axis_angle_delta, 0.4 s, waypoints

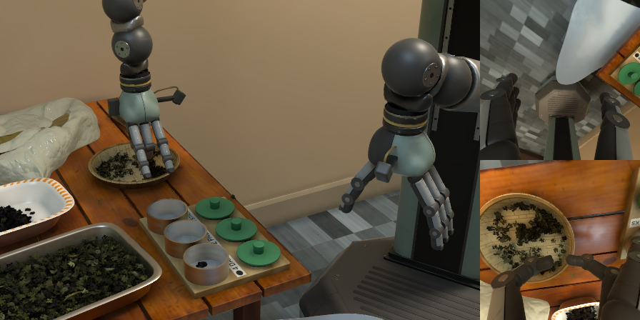R 369 -507 63, 3 5 -100, 54 84 6, 17, tips 0 -18 129, 23 103 129, 0 16 131, -23 101 131. L 474 58 163, 0 0 -100, 0 -100 0, 126, tips 0 76 145, 23 -74 147, 0 -74 147, -23 -74 147. Base. Camera 1357 343 724, -75 -47 -46, -53 85 0

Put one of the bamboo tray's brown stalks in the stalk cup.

right position: -5.2 -7.8 -0.7; rotation: -0.75 0.54 0.37 1.5; gripper: 1.7; thumb: 0.0 0.0 0.0; index: 0.0 0.0 -0.1; middle: 0.0 0.0 0.0; ring: 0.0 0.2 -0.2
left position: 0.0 0.0 0.0; rotation: 0.15 -0.98 -0.10 0.1
base: 0.0 0.0 0.0
